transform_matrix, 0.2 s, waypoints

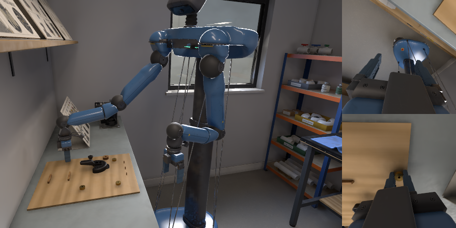R 638 -319 888, 0 -1 -100, -15 -99 1, 24. L 300 234 954, 0 0 -100, 0 -100 0, 94. Base. Camera 880 945 1541, -59 -75 -30, -80 60 4
right matrix: 0.988 -0.154 -0.001 0.638 -0.154 -0.988 -0.006 -0.319 0.000 0.006 -1.000 0.888; gripper: 0.024
left matrix: 1.000 0.003 0.002 0.300 0.003 -1.000 0.002 0.234 0.002 -0.002 -1.000 0.954; gripper: 0.094
base: 0.000 0.000 0.000

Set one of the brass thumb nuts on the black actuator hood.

right matrix: 0.994 -0.111 -0.002 0.620 -0.111 -0.994 -0.002 -0.332 -0.002 0.002 -1.000 0.911; gripper: 0.000
left matrix: 1.000 0.003 0.002 0.299 0.003 -1.000 0.001 0.234 0.002 -0.001 -1.000 0.954
